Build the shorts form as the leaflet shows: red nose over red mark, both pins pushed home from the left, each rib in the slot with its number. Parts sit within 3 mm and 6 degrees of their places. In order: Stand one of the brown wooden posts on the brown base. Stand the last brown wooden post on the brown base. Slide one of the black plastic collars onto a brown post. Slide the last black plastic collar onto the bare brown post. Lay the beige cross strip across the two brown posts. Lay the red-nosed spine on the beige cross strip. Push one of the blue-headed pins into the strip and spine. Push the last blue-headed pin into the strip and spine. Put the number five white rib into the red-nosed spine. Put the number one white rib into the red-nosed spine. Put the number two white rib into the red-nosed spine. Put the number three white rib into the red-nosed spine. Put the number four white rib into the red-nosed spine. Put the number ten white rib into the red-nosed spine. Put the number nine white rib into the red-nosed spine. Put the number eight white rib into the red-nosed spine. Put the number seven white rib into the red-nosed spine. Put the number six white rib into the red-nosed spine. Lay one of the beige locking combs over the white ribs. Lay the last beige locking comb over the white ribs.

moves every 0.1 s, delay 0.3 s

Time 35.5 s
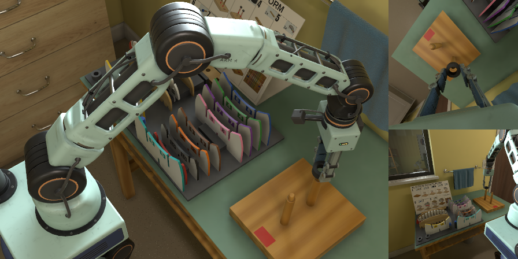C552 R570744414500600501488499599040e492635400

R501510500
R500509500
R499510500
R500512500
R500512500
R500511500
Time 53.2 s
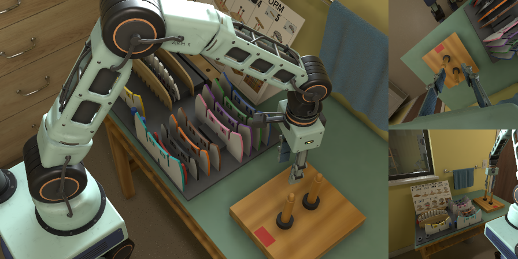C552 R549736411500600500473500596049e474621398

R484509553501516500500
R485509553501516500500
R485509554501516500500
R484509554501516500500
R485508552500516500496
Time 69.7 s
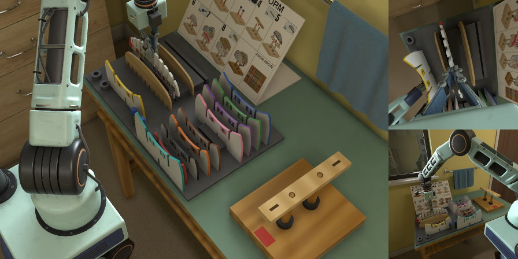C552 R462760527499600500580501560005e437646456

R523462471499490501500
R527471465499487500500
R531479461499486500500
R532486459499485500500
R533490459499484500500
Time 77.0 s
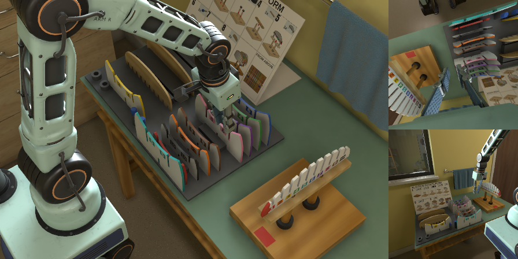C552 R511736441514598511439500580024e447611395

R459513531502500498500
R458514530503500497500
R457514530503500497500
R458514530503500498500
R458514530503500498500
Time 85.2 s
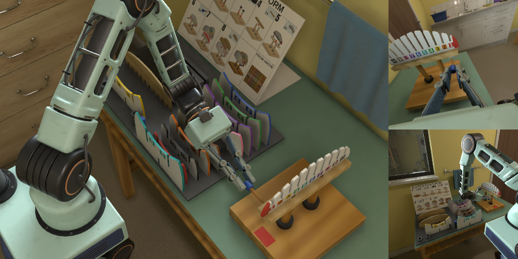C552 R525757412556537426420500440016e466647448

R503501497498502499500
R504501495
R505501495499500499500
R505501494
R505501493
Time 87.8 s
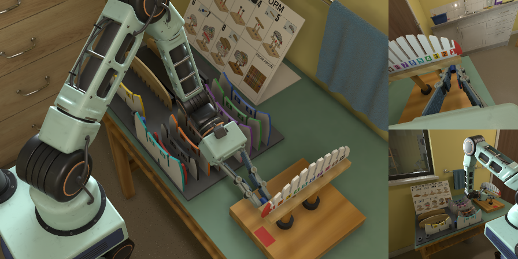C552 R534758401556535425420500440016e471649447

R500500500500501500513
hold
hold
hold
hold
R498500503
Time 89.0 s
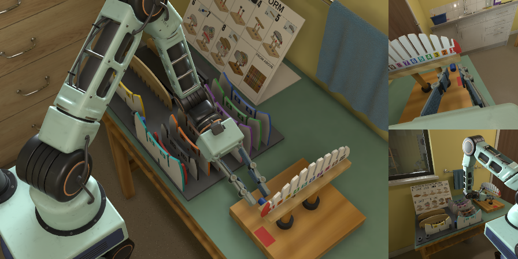C552 R531758404555535424419500441030e470649447

R499500501
hold
hold
R497498504
R493495509
R487492516503502500500
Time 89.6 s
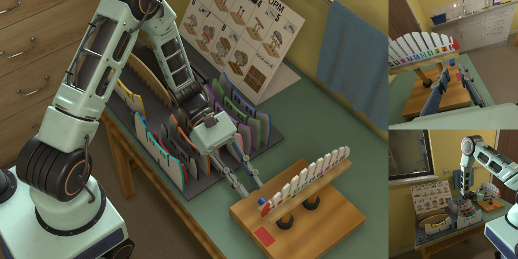C552 R528758408555535424419500441030e468649449

R480490522506505501493
R472490529509508502500
R467491533511510503500
R464492536513512503500
R462492537514513503500
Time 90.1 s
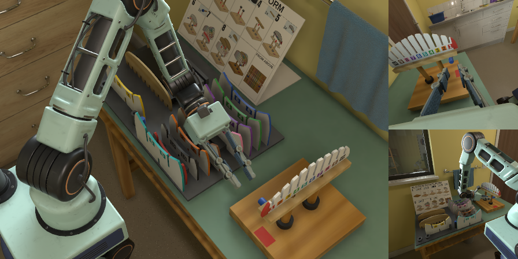C552 R522755415552539424417502444028e464645447

R461491538514513504500
R461491538514513504500
R462491538514513503500
R462491538514513503500
R462491538513512504500
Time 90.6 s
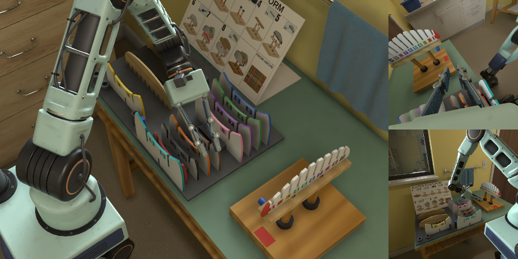C552 R502750434534559427407507463023e459635440

R462491538514512504500
R462492538514513504500
R462493538514513504500
R463499538514512504500
R465507536513512503500
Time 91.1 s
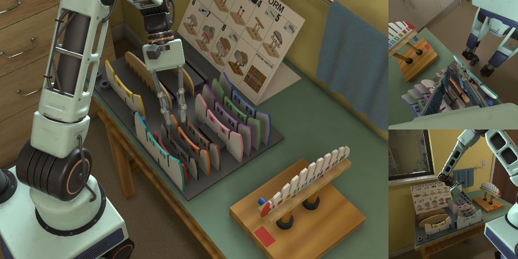C552 R481744454514578439401508487023e454629435

R472518529510510503500
R479528521508507502500
R487533514506505501500
R493533507504503501500
R497526503
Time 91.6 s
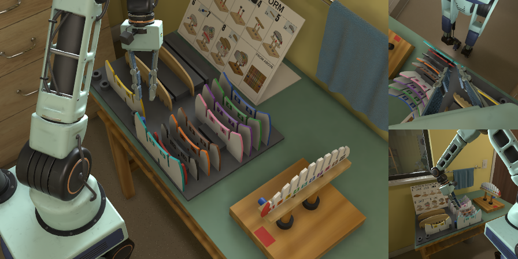C552 R462746472498590457400502509023e451628435

R499516501
R500507500
R500502500
hold
R500500500
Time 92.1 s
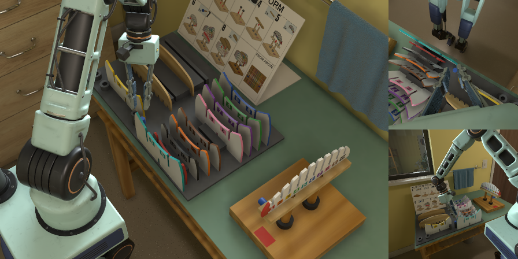C552 R457760476495593463401500514023e453634441

R500501500
R500505500
R500510500
R500517500
R500522501
R500523500
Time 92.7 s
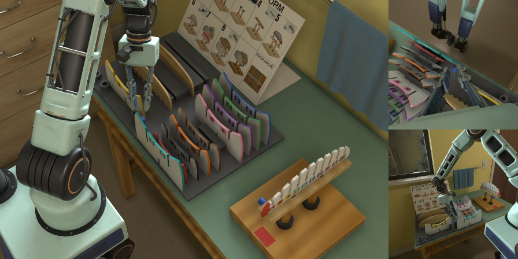C552 R457762476495593463401500514023e453634441

R500522500
R500517500
R500512500
R500506500
hold
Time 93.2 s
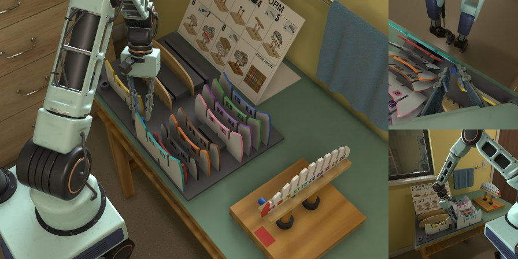C552 R457773477495593463401500514023e455640447

hold
R500500500500500500477
hold
hold
hold
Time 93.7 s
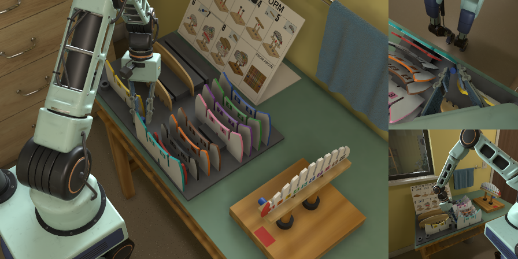C552 R457776477495593463401500514022e455642449

hold
hold
hold
hold
R500495500
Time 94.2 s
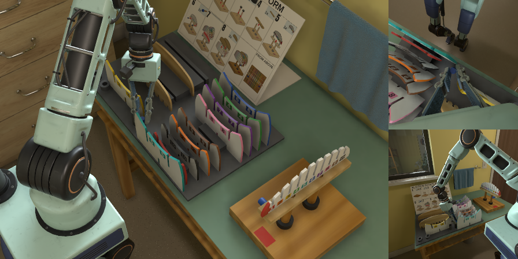C552 R457776477495593463401500514016e455642449

R500489500
R500482500
R500476500
R501467499500501500500
R503459499500502499500
R508457498501504496500
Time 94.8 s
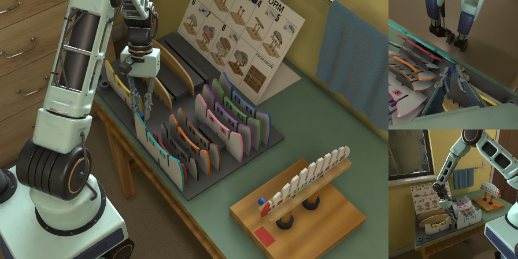C552 R457770477495593463401500514016e455639446

R513461496502507493500
R519469494503510491500
R523476493503512489500
R524484493504512488500
R524489493504513487500
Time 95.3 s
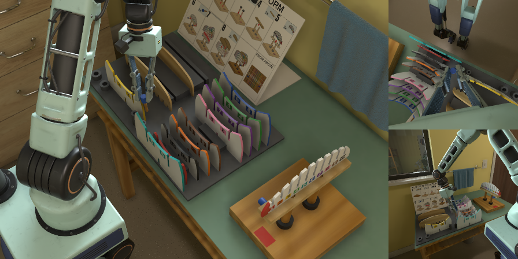C552 R462749475499594467403507522016e451628434

R524494493504513487500
R524497493505513487500
R525500493505513487500
R525501492505513487500
R525503492504513487500
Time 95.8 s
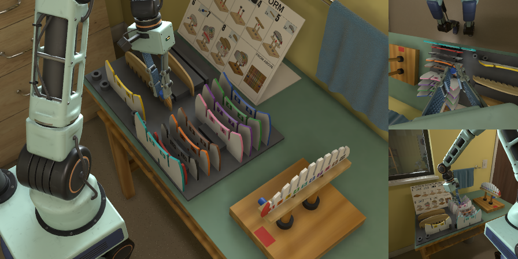C552 R475743472513595473415525546016e446621426

R524503493504513487500
R524504493505512487500
R524504493505512487500
R524504492505513487500
R525504492505513487500
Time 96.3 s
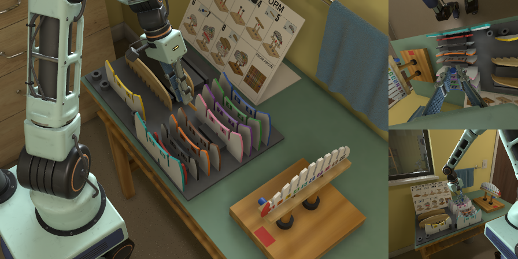C552 R489744468530593476437537568016e443620424

R525504492505513487500
R524503492504513487500
R524503493504513487500
R524504493505513487500
R524504492505512487500
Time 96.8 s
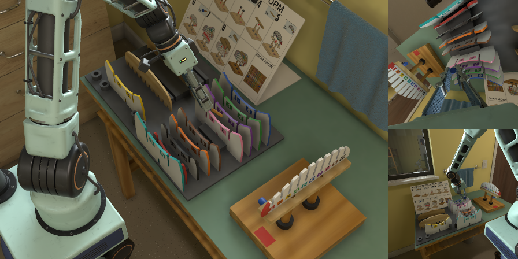C552 R502746464545586476465542584016e441622428

R524503492505512487500
R524503493505513487500
R525503492505513487500
R524504492504513487500
R524503492505513487500
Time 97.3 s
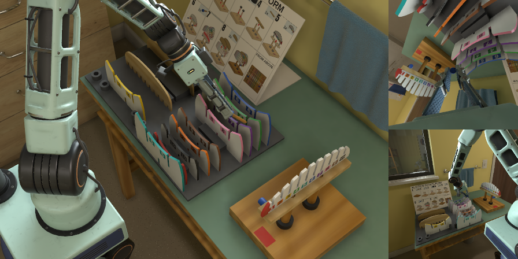C552 R516748460558576470497538592016e438627437

R524503492505512487500
R524503493505512487500
R524504492504513487500
R524504493504513487500
R524503492505512487500
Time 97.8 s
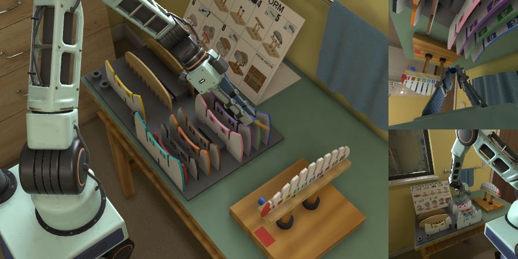C552 R529751455566564462528526592016e437637448

R524503492505512487500
R524503492505513487500
R524503492505513487500
R524504492505512487500
R524504492505512487500
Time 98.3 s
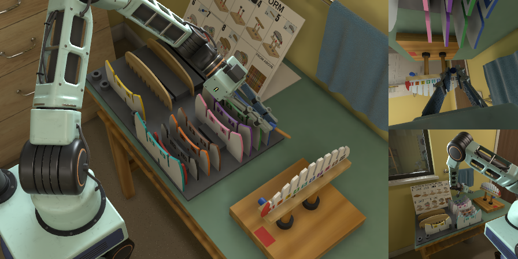C552 R543753451569552450555508583016e439652459

R524504493505512487500
R524504492504512488500
R522505490504510490500
R520507488503508491500
R515507489502505494500
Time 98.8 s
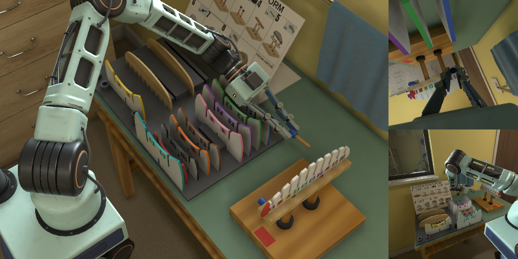C552 R556755447566541437573485567016e446668466

R510506492
R505503495
hold
hold
hold
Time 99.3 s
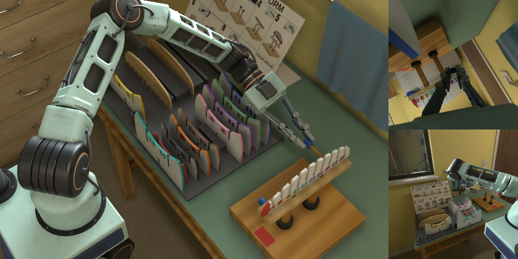C552 R564759442563537432578475558016e455678467

R502500497500501500500
R505500494
R507500492
R506500492
R507500491
R508500489
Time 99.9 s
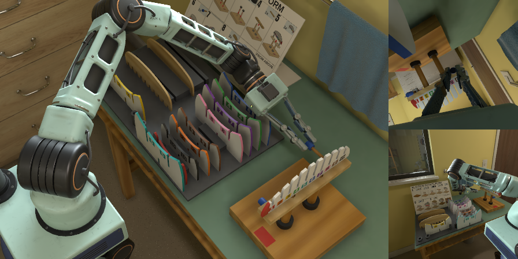C552 R565759441562537431578475557016e456678467

R507500489
R506500491
R506500491
R507500490
R507500491e506498497
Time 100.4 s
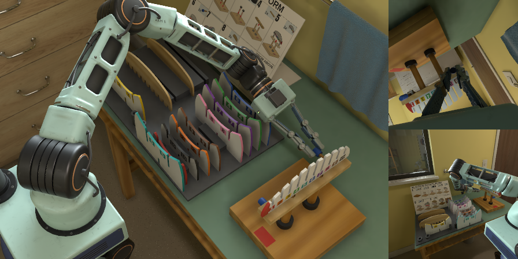C552 R569759435562537431578475557016e458679466

R505500494e505499498
R503500496e503500499
R502499497e501501500
Re501501500
R500500501
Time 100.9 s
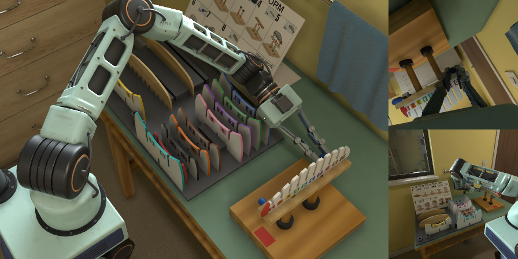C552 R573759431562537431578475557016e461678465

hold
R499500501
hold
hold
R500500500
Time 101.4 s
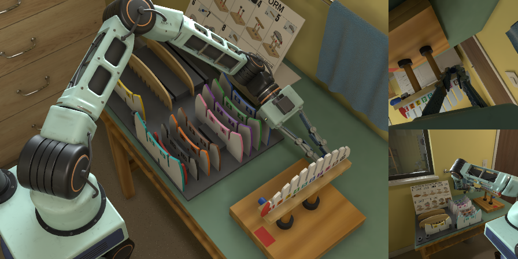C552 R573759430562537431578475557016e461679465

hold
R500500500500500499513
hold
hold
hold
hold
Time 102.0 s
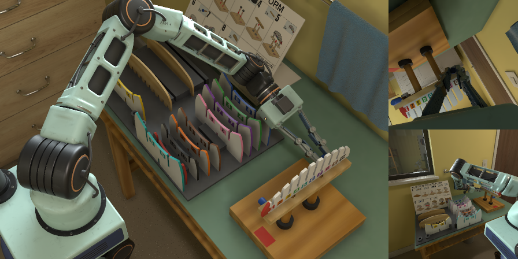C552 R573759431563537431578474557018e461679465

R497500503
R495500507
R491500513
R489499516
R490499514500500501500
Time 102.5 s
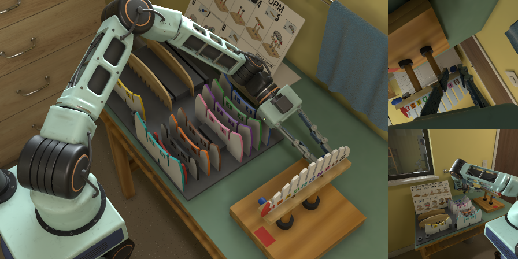C552 R572759431563536431578474557029e461679466

R493500509
hold
R499500502
hold
hold
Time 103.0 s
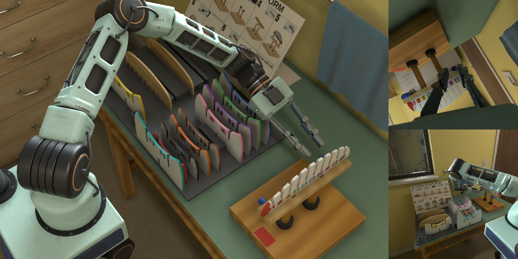C552 R568758438563537431578475557030e457678467

R495500500501500501489
R489500500503499503500
R480500501505499505500
R471499502507499508500e489464491
R463499503510498511500
R456498502512498512500
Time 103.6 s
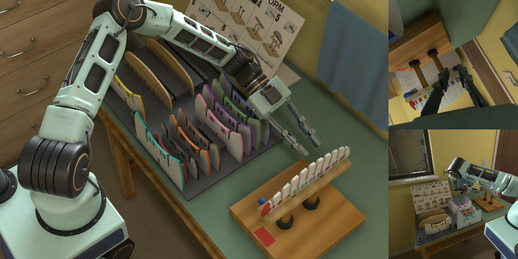C552 R565758438562540432578475557023e456675466

R452499502512499513500
R451499504512499514500
R452499503512498514500
R452499503512498514500
R451498503512499514500
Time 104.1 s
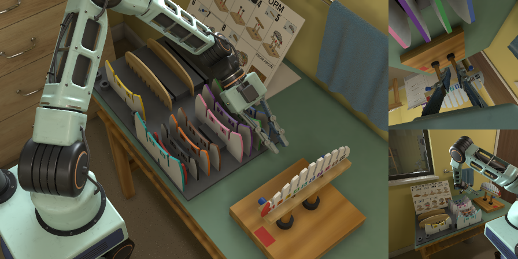C552 R544758439555562444580480557018e447651458

R451498504512499514500
R451499504512499514500
R452499504513498515500
R452498503513498515500
R451497503512499514500
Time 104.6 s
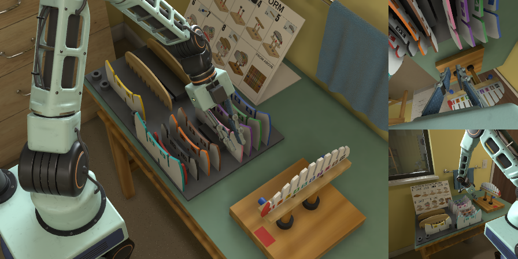C552 R518756441538585463581488557019e443629438

R451498504512499514500
R453498505512498514500
R460498503510498513500
R467498503508499511500
R477499502506500507500
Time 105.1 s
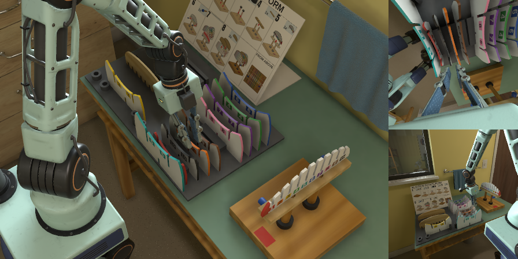C552 R491755442516598485581495558019e443616416

R486499502504500505500
R493500501502500503500
hold
R500500500
hold
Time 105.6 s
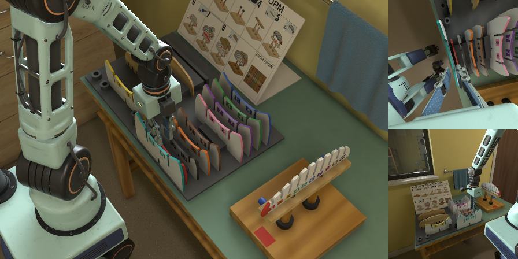C552 R475754443501600499580500560019e442612405

hold
R500504500
R500509500
R500516500
R500522500
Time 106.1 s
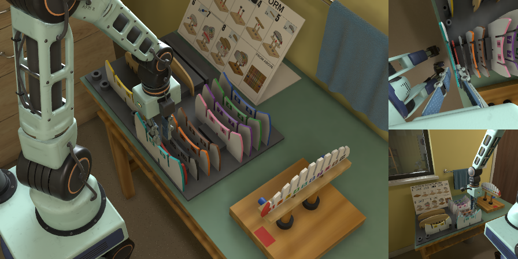C552 R474754443500600500580500560019e442612405

R500524500
R500523499
R500521500
R500520500
R500516500
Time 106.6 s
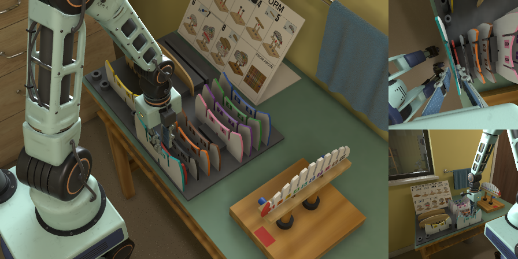C552 R474765444499600499580501560018e447616414

R500511500
R500505500
hold
R500500500
R500500500500500500481
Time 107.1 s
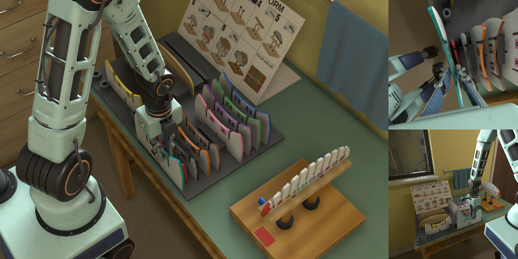C552 R474774443499600500580501560019e453621422

hold
hold
hold
hold
hold
hold
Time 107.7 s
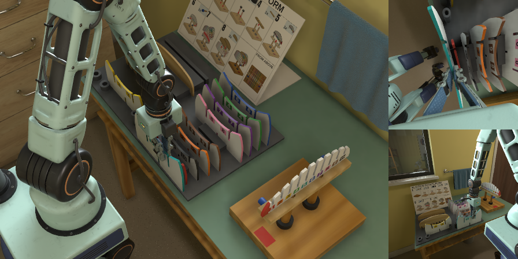C552 R474774444499600500580501560006e454621422

hold
R500495500
R500490500
R500483500
R500477500
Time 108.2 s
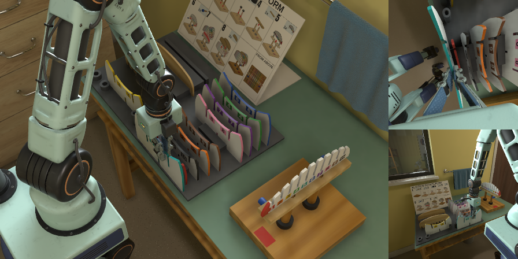C552 R474774444499600500580501560005e454621422

R501467500
R502458499
R507452496500500501500
R513450493
R520452489
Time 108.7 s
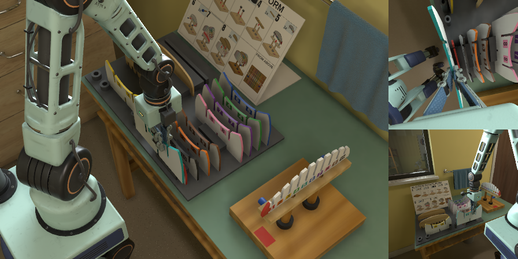C552 R475760443500600500580500560005e446615413

R526456486
R533461483
R538467481
R542473479
R545477477
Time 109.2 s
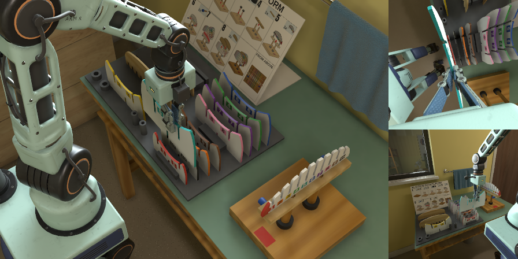C552 R485734438499600501580500560005e437609390

R545479476
R545479476
R545479476500499499500
R545480477
R545480476
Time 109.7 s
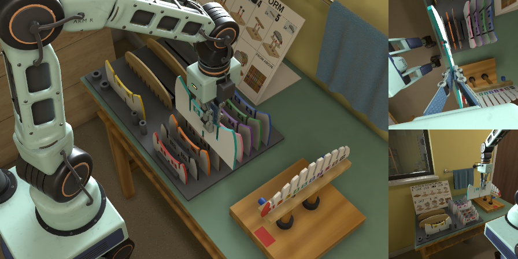C552 R508720427498600500580501560005e440609389

R545480477
R545479477
R545479476
R544480476
R544480477
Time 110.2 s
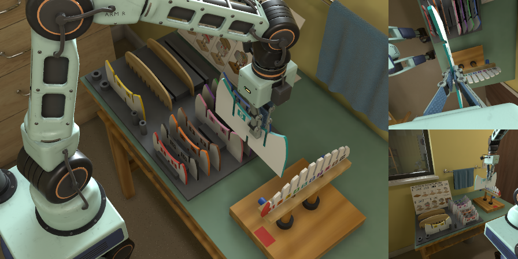C552 R533709414499600501579501561005e450612396

R540484479
R534491482
R525503487
R517514492
R509517496
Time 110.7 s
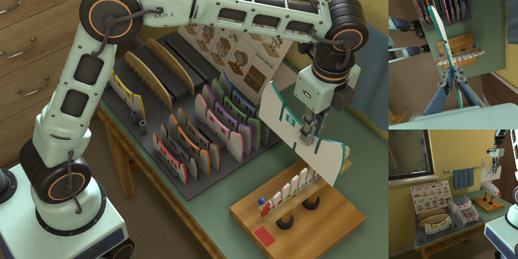C552 R556699403498600501579501561005e468619402

R503513498
R500507499
hold
hold
hold
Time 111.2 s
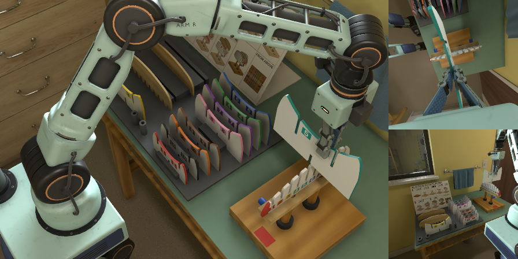C552 R563705399499600501579500561005e476624403

R500504501
R500508501499500499500
R500510500
R500510500
R500511500
R500513500
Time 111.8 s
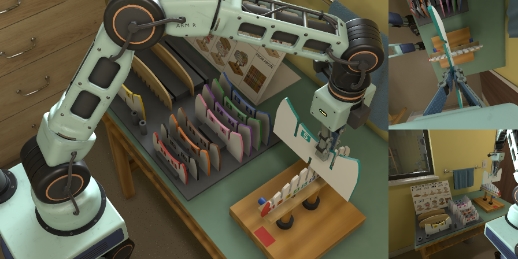C552 R563708400500600500579500561005e476624403

R500516500
R500521500
R500523500
R500523500
R500518500
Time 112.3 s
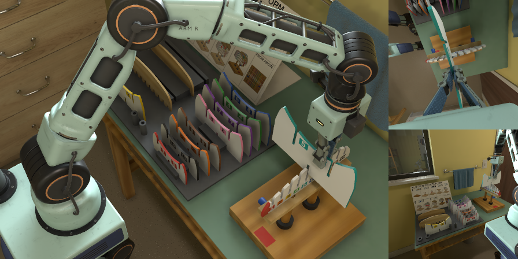C552 R563716400500600500579500561005e477624404

R500514500
R500513500
R500514500
R499514500
R500512500
